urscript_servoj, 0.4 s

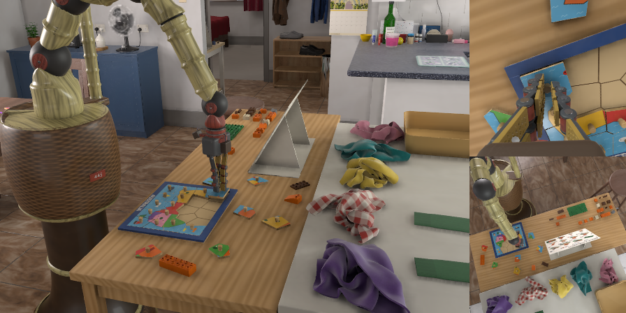R joints -24 30 42 83 0 25 20, 538 231 48, 0 0 -100, 8 -100 0, 9. Torso joints 307. Base. Camera 1470 -808 725, -59 71 -38, 78 63 -3
servoj([-0.4263, 0.5199, 0.7252, 1.4491, -0.0066, 0.4442, 0.3534])
rq_move(237)
set_torso([0.307])
set_base([0.000, 0.000, 0.0000])

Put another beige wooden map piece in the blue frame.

servoj([-0.4290, 0.5419, 0.7303, 1.4362, -0.0065, 0.4292, 0.3557])
rq_move(255)
